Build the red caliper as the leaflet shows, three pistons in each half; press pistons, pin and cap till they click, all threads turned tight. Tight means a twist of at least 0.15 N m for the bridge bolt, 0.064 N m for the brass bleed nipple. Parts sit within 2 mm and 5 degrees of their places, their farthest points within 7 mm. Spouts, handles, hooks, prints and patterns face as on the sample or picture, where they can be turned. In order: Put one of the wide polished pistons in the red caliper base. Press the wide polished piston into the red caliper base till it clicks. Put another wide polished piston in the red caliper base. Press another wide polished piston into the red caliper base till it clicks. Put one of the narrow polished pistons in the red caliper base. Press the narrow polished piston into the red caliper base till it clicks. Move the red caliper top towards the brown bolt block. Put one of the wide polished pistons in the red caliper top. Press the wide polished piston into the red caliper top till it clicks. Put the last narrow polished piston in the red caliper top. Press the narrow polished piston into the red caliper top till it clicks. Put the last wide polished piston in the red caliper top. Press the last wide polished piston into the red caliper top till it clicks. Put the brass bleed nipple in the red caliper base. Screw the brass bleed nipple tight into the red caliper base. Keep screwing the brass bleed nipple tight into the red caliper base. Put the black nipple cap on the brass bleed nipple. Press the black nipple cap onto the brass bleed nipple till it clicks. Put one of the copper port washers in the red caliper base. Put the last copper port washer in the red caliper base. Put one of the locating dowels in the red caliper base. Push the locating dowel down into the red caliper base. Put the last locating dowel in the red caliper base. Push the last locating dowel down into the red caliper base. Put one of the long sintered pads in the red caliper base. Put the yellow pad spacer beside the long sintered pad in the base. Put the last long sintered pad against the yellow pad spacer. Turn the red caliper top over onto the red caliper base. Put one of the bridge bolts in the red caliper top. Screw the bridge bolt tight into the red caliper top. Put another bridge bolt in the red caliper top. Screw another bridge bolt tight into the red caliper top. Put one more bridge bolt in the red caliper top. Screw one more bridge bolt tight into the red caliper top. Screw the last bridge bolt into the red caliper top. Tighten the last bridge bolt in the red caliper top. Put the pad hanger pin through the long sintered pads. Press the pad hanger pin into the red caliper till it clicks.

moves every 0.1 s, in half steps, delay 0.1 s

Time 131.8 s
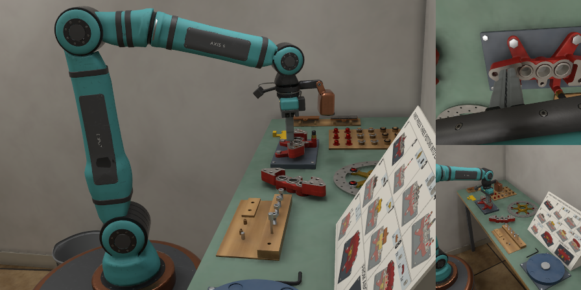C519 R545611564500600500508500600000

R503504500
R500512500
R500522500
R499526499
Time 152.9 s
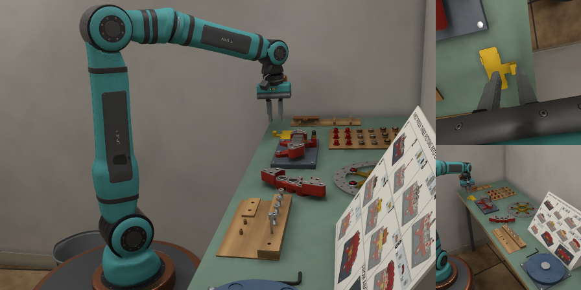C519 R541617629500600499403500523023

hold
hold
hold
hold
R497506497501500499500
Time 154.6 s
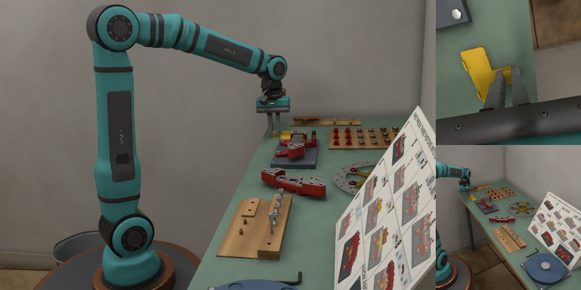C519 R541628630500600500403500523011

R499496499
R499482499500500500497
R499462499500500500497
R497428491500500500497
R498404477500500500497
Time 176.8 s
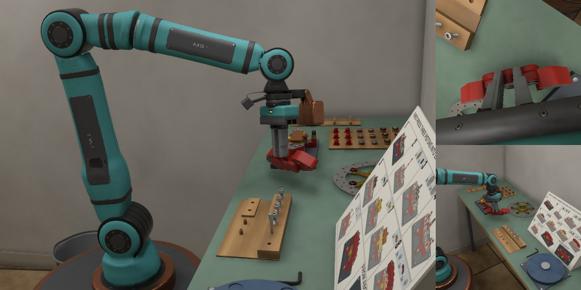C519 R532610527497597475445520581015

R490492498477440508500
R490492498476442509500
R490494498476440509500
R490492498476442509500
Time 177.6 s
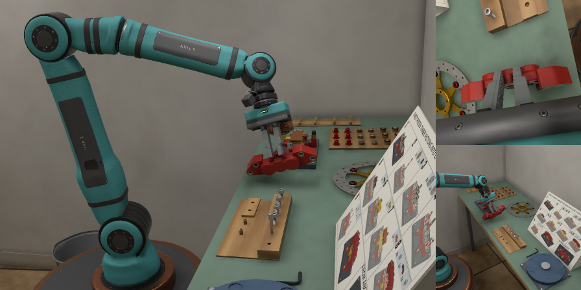C519 R530609526514586451405526518015

R493492501476442509500
R493492501476442509500
R491494503476440509500
R493492504477444508500
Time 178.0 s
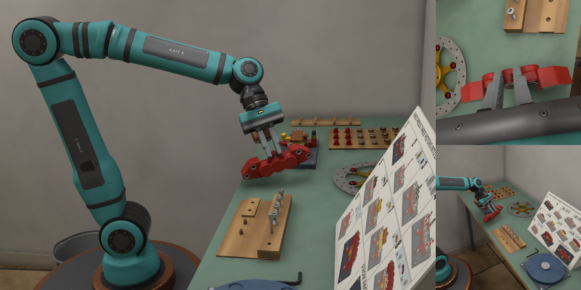C519 R529608526527580446404520480015

R494494503483460505500
hold
hold
hold
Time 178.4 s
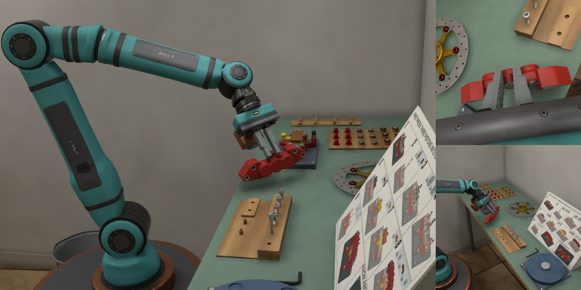C519 R529608527535576446409515462015

R499494501500500500500
hold
hold
R496494501491480503500
R494496503483460505500
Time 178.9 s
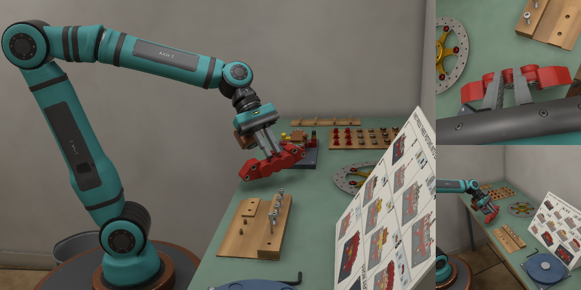C519 R529608527535576446409515462015

R491500505476446509500
R491508505476444509500
R494520506481456507500
R494528503489472505500
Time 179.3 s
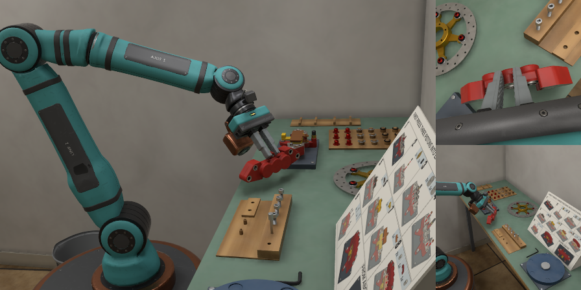C519 R528609527547572449424504435015

R497522503494486503500
hold
hold
hold
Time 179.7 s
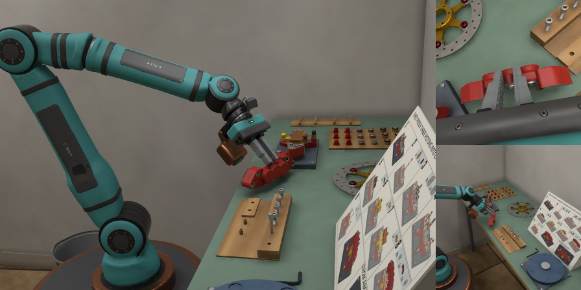C519 R528613528550571451430500429015

R496502501
R496510501503502500500
R496516501
R497514500501500501500
R497508500
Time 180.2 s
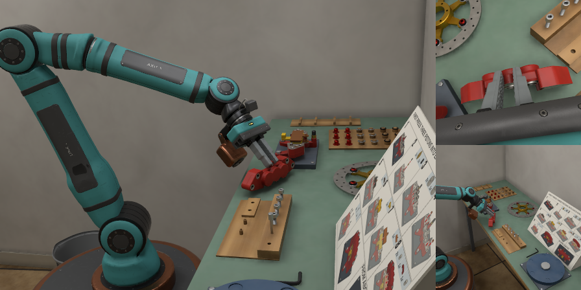C519 R528615528550572451429501429015

R497504500500500500510
hold
hold
hold
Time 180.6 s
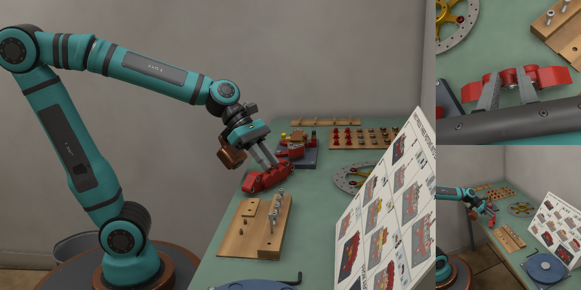C519 R527617528550572451429501429025

R499496501
R499490501
R499482501499500499500
R499478499
R499478499
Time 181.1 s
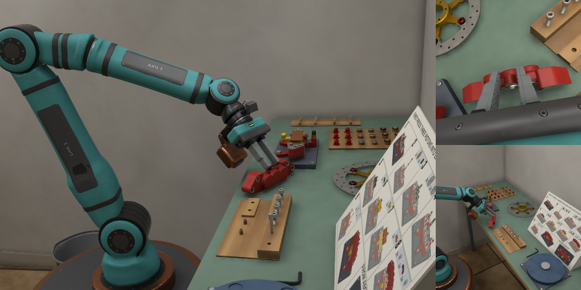C519 R528615528550571451429501429025

R499486499508500512500
R500494497521500522540
R503500497533500535540
R503504497541500543540
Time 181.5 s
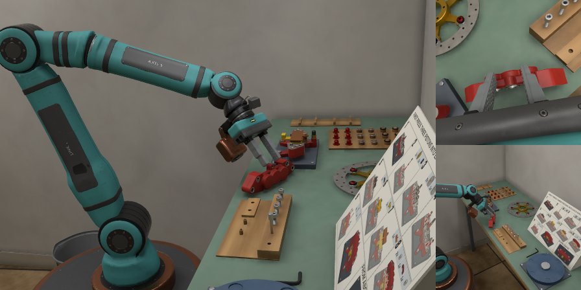C519 R528613527542580458429500429060

R501502499546500548540
R501502499548500548532
R500500500548500548500
R500500500548500548500
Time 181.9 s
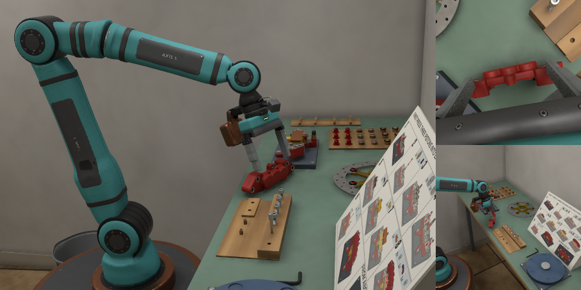C519 R528614527517597483429500429110

R500500500550500549500
R500502500548500551500
R500506500548500551500
R500510497547500549500
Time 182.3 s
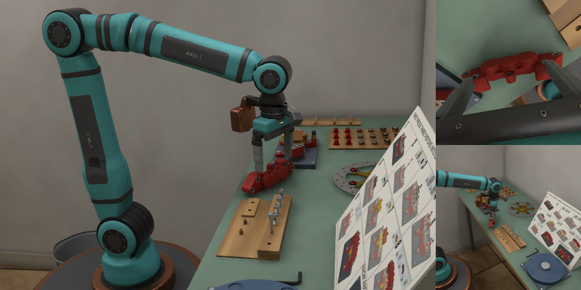C519 R528614527489599511430500429110

R500512497547500549500
R500512497548500551500
R500512497548500551500
R500508497543500545500
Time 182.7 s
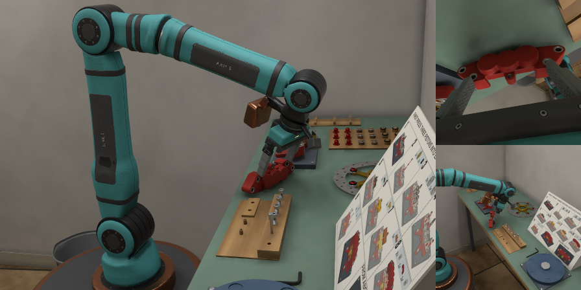C519 R529616527463585538430501429110

R500504497529500530500
hold
hold
hold
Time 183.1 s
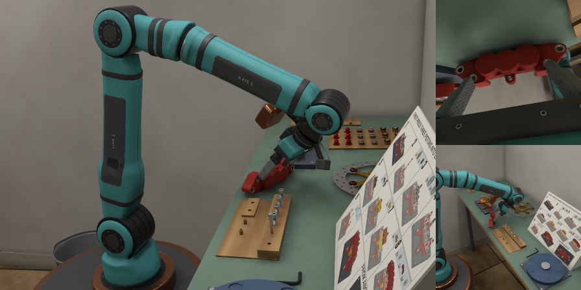C519 R529617526452574548430501429110

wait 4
R497498503
hold
hold
hold
R500508500500500503500
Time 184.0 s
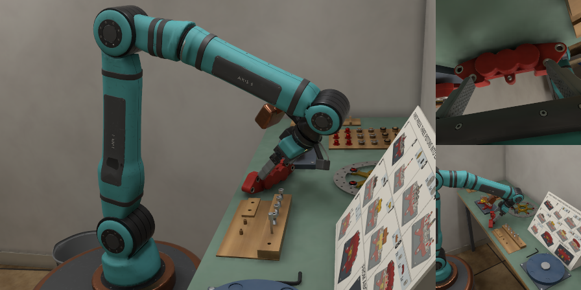C519 R529617526452574548430501429110

R501520499501500504500
R501530499503500506500
R497534500506500506500
R496532501
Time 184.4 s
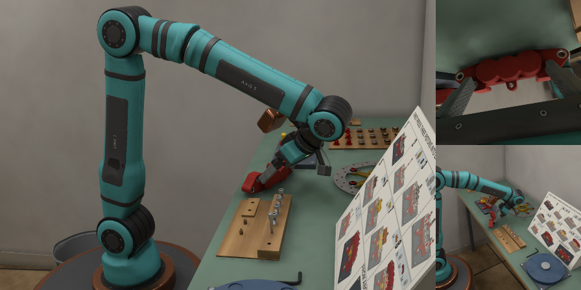C519 R529622526450571549430500429110

R496528501504500504500
R497516503
R497506503501500501460
R497500503500500500460
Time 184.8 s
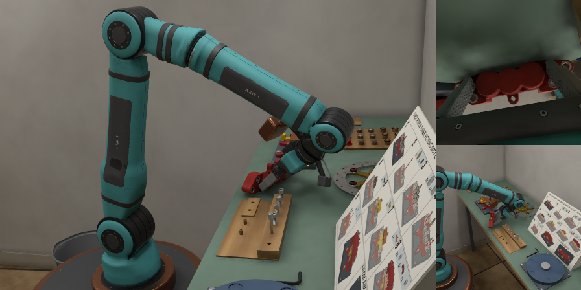C519 R529626526449569550430500429102

R499498501500500500460
R499498501500500500490
R499498501500500500490
R499498501500500500490
R499496501
R499492501497500497500
R499486501494500494500
R499472501492500491500
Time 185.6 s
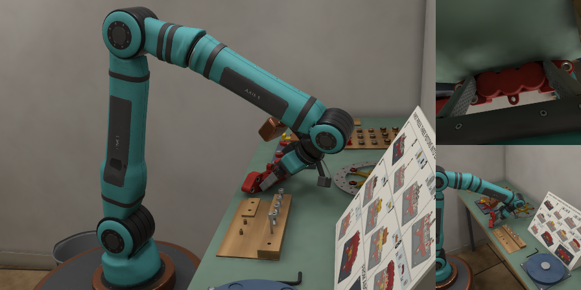C519 R529625526449570550430500429102

R499460501490500490500
R503456506487508493500
R508454514486516494500
R516462526479534495500
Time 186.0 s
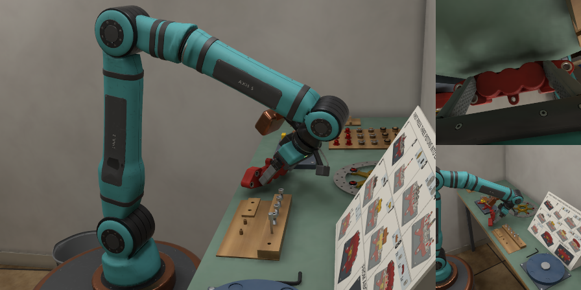C519 R529620527454576546428499431102

R520468536470548495500
R524474543465558495500
R524476546462560495500
R526476544463562494500
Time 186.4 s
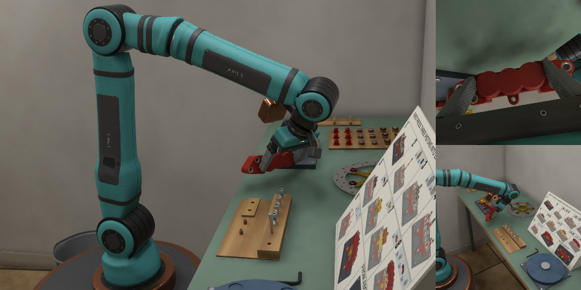C519 R533615532468585542412490454102

R526476544463562494500
R524474543462562495500
R522474543460562496500
R522474543462562498500
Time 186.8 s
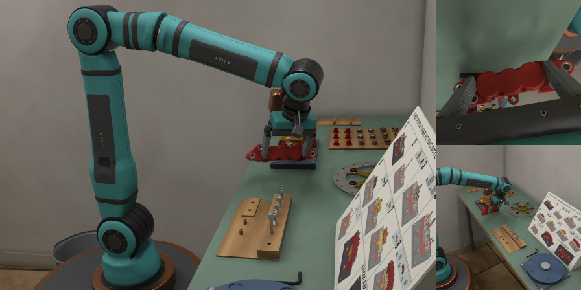C519 R537612539484594529401486491102

R520472544463562502500
R520472544464562506500
R519472543464562509500
R517472544467562512500
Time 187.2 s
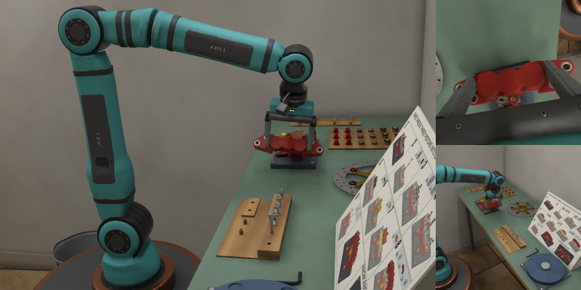C519 R541608547490599512406486531102

R515470544469562516500
R513470546471562519500
R512470547473562523500
R510470548475562526500
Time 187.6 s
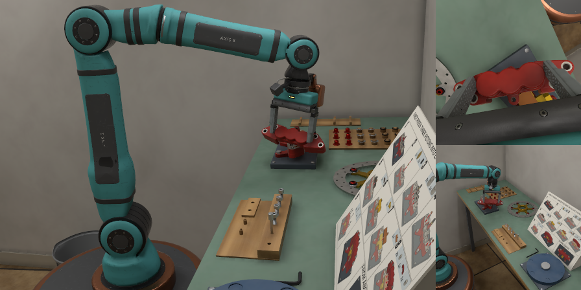C519 R544604554481598498425487565102

R510470548478562529500
R510470548481562532500
R510470551481562535500
R510468551482562536500
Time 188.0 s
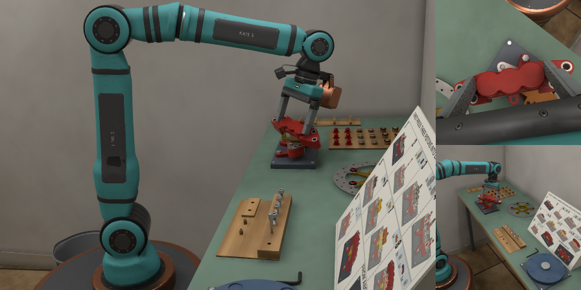C519 R546600562463593495457487589102

R509468553485560536500
R510470551487562532500
R510476551487562527500
R510494551487560527500
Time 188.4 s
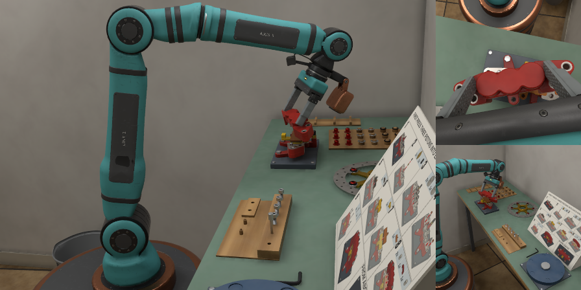C519 R548595572445583504494491599102

R509514547488554528500
R508532531492538527500
R504540516498520521500
R501528504
